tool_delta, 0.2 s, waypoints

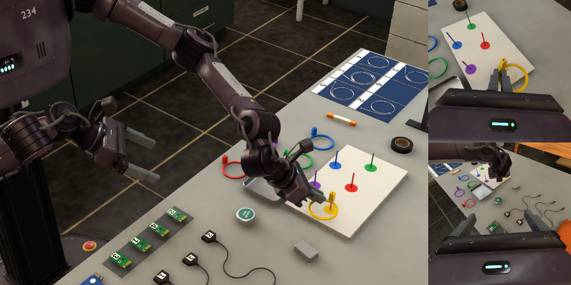R -141 807 973, 81 57 11, 15 -2 -99, 110. L 237 971 1032, 70 69 20, 22 5 -97, 5. Camera 1028, -1 62 79, 100 1 0

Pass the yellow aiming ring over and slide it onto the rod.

L497500502500499500495
